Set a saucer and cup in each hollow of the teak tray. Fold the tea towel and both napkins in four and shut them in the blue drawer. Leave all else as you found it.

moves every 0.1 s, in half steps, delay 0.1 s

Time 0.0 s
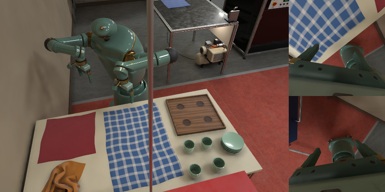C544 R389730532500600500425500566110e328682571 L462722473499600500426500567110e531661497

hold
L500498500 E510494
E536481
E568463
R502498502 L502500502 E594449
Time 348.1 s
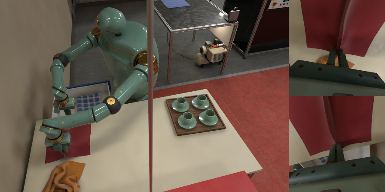C544 R379737451500600500401500484002e360683521 L387737391500600501599500517011e454681419

R504456501500502500500 L503456503
R504454501 L501454501500502500500
R506456502 L500454503
R504456504 L499456504501502499500
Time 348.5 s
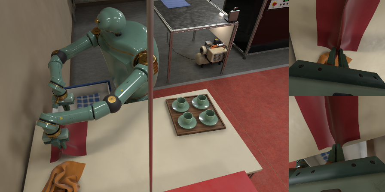C544 R380728451500600500401500485002e359677521 L387728391500600500599500516011e455677418

R504454504500502500500 L502454504
R507456504 L502456507500502500500
R512458508501504501500 L502456510500504500500
R516466512500508500500 L502466513500508500500
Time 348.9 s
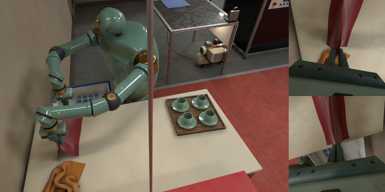C544 R381718452500600500401500486002e358670520 L387718392500600500599500514011e455672417

R521474516500510500500 L501474514500510500500
R525480517501512499500 L501482517500512500500
R527482518501512499500 L502484518500512500500
R530486521500512500500 L504484520500512500500
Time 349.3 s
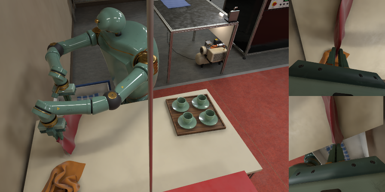C544 R386713455500600500400500494002e358665521 L387713395500600500600500507011e456670417

R527486521500512500500 L502484518500512500500
R525486520500510500500 L502486518500510500500
R522488517500510500500 L502488515501510499500
R518490513501508499500 L502490513503508500500
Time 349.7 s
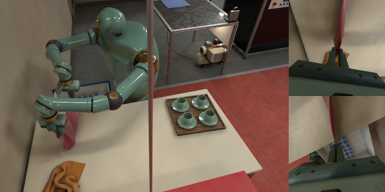C544 R391711459500600500400500501002e357660523 L388710399500600500600500499011e457669416

R513492509501504499500 L501494511501506501500
R509496505500502500500 L500496506
L501498501
hold
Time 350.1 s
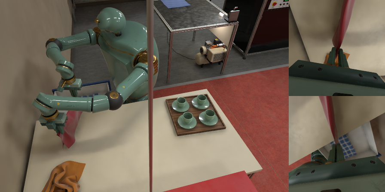C544 R394709461500600500400500505002e357658523 L388709401500600501600500495011e458669415

hold
hold
hold
hold
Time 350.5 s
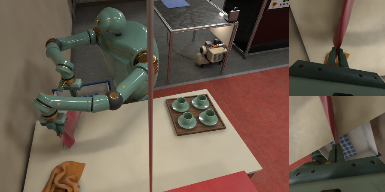C544 R394709461500600500400500505002e357658523 L388709401500600501600500495011e458669415

hold
hold
hold
hold
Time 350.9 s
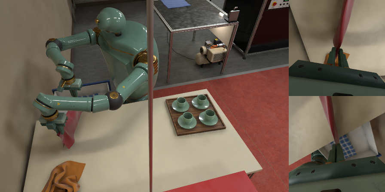C544 R394709461500600500400500505002e357658523 L388709401500600501600500495011e458669415

hold
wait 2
R506504500 L506504500
R511510497 L513510498
R518516495e508518488 L521516495499500499500
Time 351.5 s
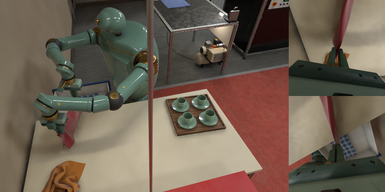C544 R394710460500600500400500505002e357659523 L388710401500600501600500495011e458669415

R524518494 L524520494
R527520494 L527520497
R528520496 L528520498
R530518497 L530518497500500500500
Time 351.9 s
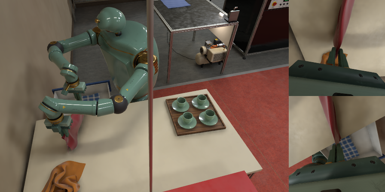C544 R399714459500600500400500505002e359662520 L393714399500600500600500495011e463672412

R528518498 L530518497
R528518498 L530516500
R528520498 L530518500
R527520500 L528520498
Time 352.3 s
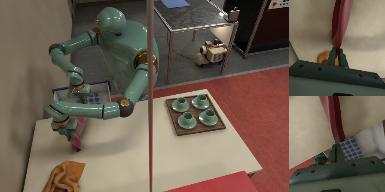C544 R404718459500600500400500505002e361664517 L399718399500600500600500495011e470675410

R527520500 L527520500
R527522500 L527522500
R527522500 L525522499
R524524500 L524524500e528508493
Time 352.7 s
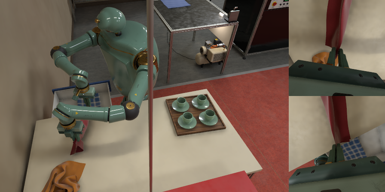C544 R410723458500600500400500505002e364667515 L405722399500600500600500495011e476678408

R523524499 L524522500
R524524500 L525524499
R525524499 L524524500
R524524500 L525524499
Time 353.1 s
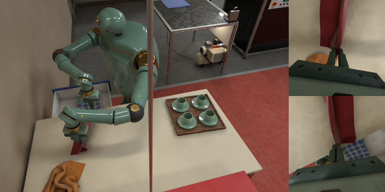C544 R416729458500600500400500505002e367670512 L411729398500600500600500495011e482681406

R524524500 L524522500
R524522500 L525522499
R525522499 L525522499499500499500
R525524499 L525524499
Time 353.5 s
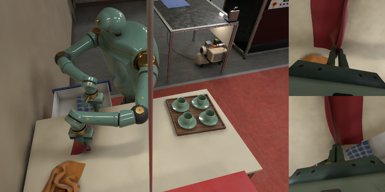C544 R421734458500600500400500505002e370673510 L416734398500600500600500495011e488683406

R524522500 L524522500
R524520500e516520491 L524520500
R521518500e515520492 L521518500
R517514499 L518514500
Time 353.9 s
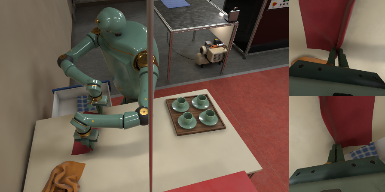C544 R426738458500600500400500505002e373677508 L420738398501600500600499495011e493686406

R511508499 L513508501
R506504500
R501502501
L500500500
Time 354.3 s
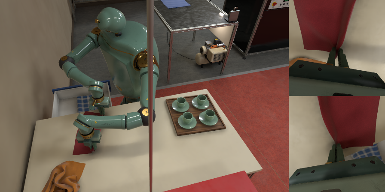C544 R428741457500600500400500505002e375679507 L423740398501600500600499495011e495687406

hold
hold
hold
R503502500 L503502500
R506506500500500500507 L506506500499500501507
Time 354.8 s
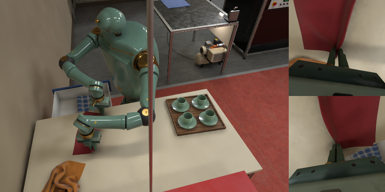C544 R428741457500600500400500505002e375679507 L423741398501600500600499495011e495687406

R510506501 L510508501
R516506501499500501516 L513506501501500501514
R518504500 L516502501501500501500
R518500500500500500511 L518500500500500500511
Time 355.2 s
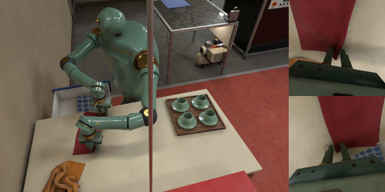C544 R430742457500600500400500505024e376680506 L425742397500600500600500495025e498688406

R518498500 L520500499
R520498499 L520498499
R521498497 L521498500
R523498499 L523496501
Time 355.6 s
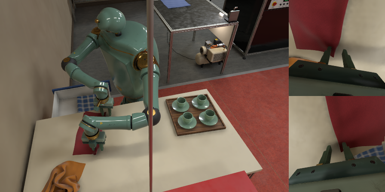C544 R435742457500600500400500505035e379680504 L429742397500600500600500495036e502687406

R521492500 L523492501500498500500
R517484499500498500503 L521484500500496500503
R503466497500494500500 L516468503500494500500
R490452496500490500504 L510452506500490500503
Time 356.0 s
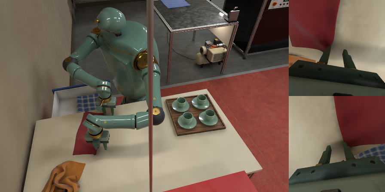C544 R438740457500600500400500504038e382679502 L434740397500600500600500497039e506686406

R478450494500486500500 L508450512500486500500
R475458492500484500500 L508458515501484499500
R483476493500488500500 L505476510
L502492504
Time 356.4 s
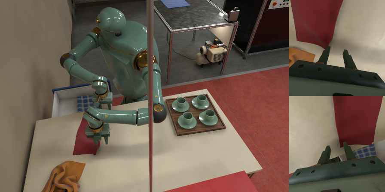C544 R434730455500600500400500494041e380673503 L435730400500600500600500507042e509681405

L501498501500498500500
hold
R500498503
R499498501500498500504 L500498503501500501504
